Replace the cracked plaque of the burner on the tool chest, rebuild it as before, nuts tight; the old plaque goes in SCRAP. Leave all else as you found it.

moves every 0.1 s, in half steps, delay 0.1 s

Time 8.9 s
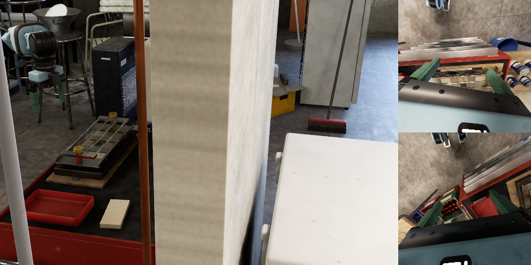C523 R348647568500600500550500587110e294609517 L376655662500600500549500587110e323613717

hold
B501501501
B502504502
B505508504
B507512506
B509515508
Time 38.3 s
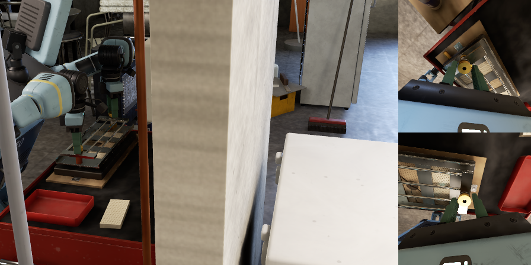C523 R409671611499600500502500400035e376621542 L424671684500600500536500407035e425633760

R499500502500616500500e485470509 L500500500498616499500e508522495
R500500500500618500500 L502500501500616500500
R498500499499618502500 L499500502500618500500e509522494
R500500500499616502480 L500500500498616499480
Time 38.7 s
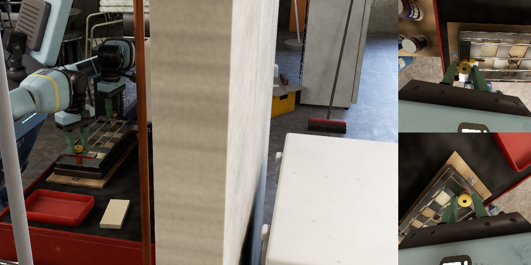C523 R409671611500600500424500436035e372615544 L425671684500600500450500413035e427638758

R502500501500582500500 L500500500498582499500
R500500500500534500500 L500502500500536500500
hold
L500500500500498500500e497492501
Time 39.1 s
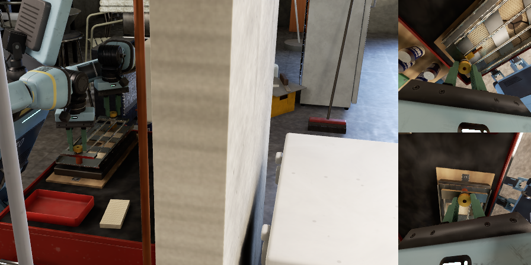C523 R409671611499600500401499489028e370610545 L424670684500600500410500456027e428642757

R500500500500464500500 L500500500500464500500e486464510
R500498500500416500500 L500500500502416501500
R500498500500390500500 L500500500502388501500e487468508
R500498500500384500500 L500500500502384501500
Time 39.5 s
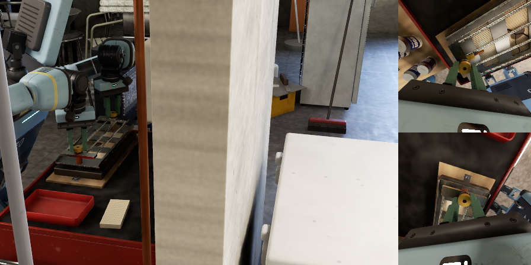C523 R409671611499600500408499460028e372613544 L424670684500600500427500432027e426637759

R500498500501382498500 L500500500500384500500e488476507
R500498500500382500500 L498500499500382500500
R500498500500382500500 L498500499502382501500e490476505
R500498500502382501500 L498500499501382503500
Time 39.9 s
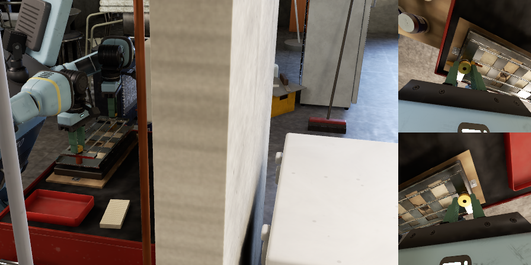C523 R409671611499600500484499401028e376622542 L425670684501600500518500402027e423630761

R500498500502388501500e510522495 L499500497499386502500e489476502
R500498500500394500500 L499500497500394500500
R500498500501394498500 L499500497502394501500
R500498500502388501500e511526498 L499500497501388503500
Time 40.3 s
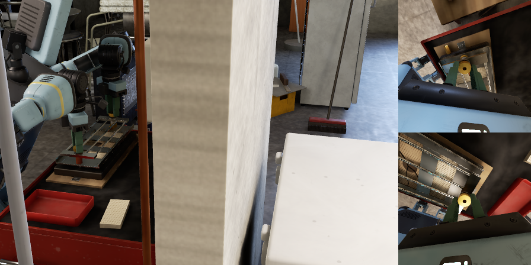C523 R409671611500600499554500416028e378626542 L425670684501600500579499439027e421626761

R500498500502384501500 L499500497499384502500
R500498500500382500500e512524500 L499500497499382502500
R500498500500382500500 L498500499501382503500
R500498500500382500500e511524502 L498500499501382503500e488476500
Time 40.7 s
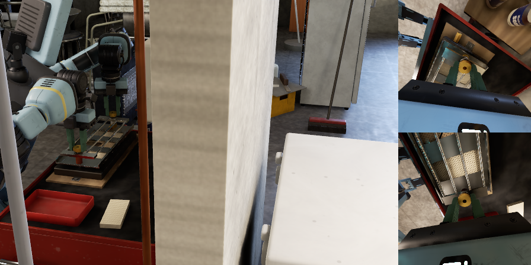C523 R409671611500600500600500497028e382633542 L425670684501600500595500532026e419621761

R500498500500382500500 L498500499501382503500
R500498500500382500500 L497500498501382503500e485472497
R500498500500382500500e511524502 L497500498501384503500
R500498500500382500500 L497500498500382504500
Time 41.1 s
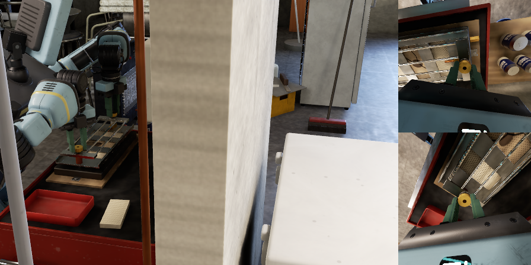C523 R409671611500600500565500576028e384639542 L425670684501600500535499594026e415615761

R500498500500382500500e511522505 L495500497500382504500
R500498500500382500500 L496500495499384502500e482472495
R500498500500382500500 L496500495499382502500
R501498498500384500500e510522507 L496500495499382502500e478468493
